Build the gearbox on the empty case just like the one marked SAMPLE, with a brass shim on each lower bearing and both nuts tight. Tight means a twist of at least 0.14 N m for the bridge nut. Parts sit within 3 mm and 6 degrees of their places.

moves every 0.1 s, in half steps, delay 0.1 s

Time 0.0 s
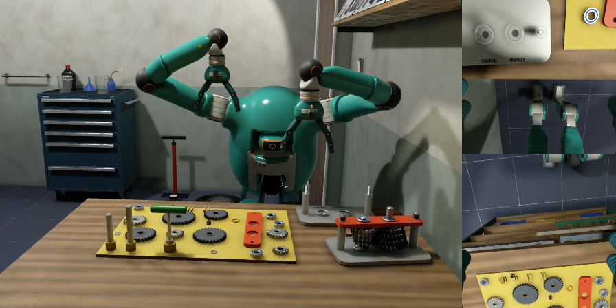C514 R489553621500600500599500487126t500425646i512574647m488574647e426530637 L561577567500600501401500513126t500575645i512426647m488426647e629538591

hold
R500494500 L500492500
R501478503498500499500e501478507 L499476502498500499500e496494500
R500460504e501458513 L501458503e495482502
R500446504497500501500e502446516 L501444503497500501500e494464508
R500444504497500501500e506448511 L501442503e493458512
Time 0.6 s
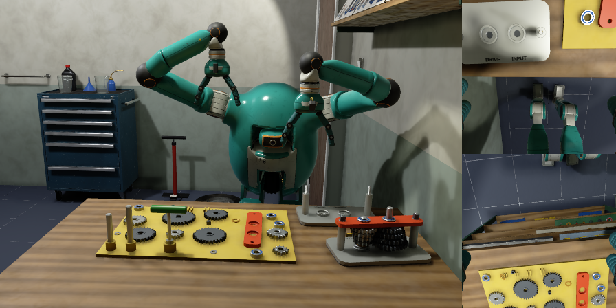C514 R489546621500600499599500487126t500425646i512574647m488574647e426526638 L561570568500600499401500513126t500575645i512426647m488426647e628536592

R501446503e506452511 L499444502e492454514
R501454503e505456515 L499452502498500499500e493456517
R499464502e504460517 L499464502e495462517
R500466500e503462519 L500466500e493462521
R501466498e504462521 L500468500502500501500e492460525
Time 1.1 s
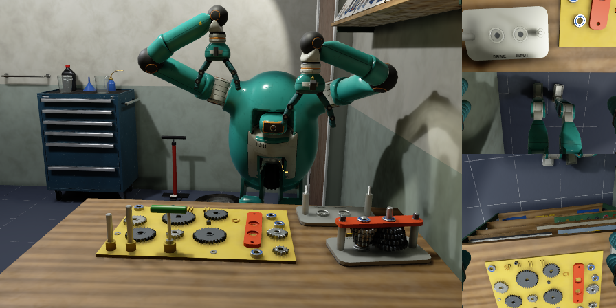C514 R489533622499600498599500487126t500425646i512574647m488574647e427513642 L561556568500600498401500513126t500575645i512426647m488426647e626524596

R500474496e505464526 L499478497502500501500e490464529
R499494491504500500500e502480520 L500502496504500500500e489484521
R497506490 L500512494
R499508493 L500514494
R501500498500500500500 L499502497500500500500
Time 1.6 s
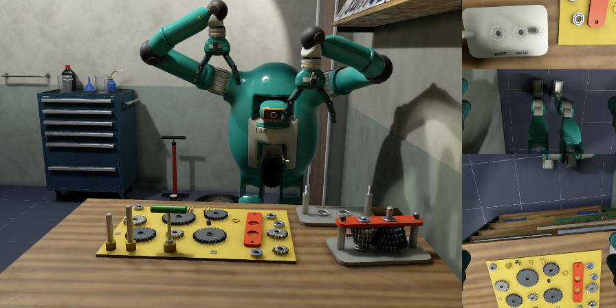C514 R489530621500600501599500487126t500425646i512574647m488574647e429506647 L561555567500600501401500513126t500575645i512426647m488426647e623517601

hold
hold
B500499500
B502497498
B505494496
